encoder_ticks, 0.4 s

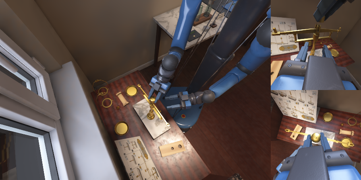R joints -39 20 113 -8 -100 11, 520 94 366, 51 22 -83, 40 -92 0, 32. L joints 5 -31 124 63 -34 -66, 438 137 288, 88 -42 -21, -43 -90 0, 50. Torso joints 804. Base. Camera 726 347 1054, -18 -45 -88, -87 48 -6
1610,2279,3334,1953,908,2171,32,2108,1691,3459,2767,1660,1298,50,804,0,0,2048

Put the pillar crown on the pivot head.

1575,2284,3296,1868,914,2297,0,2107,1691,3459,2766,1661,1299,50,804,0,0,2048
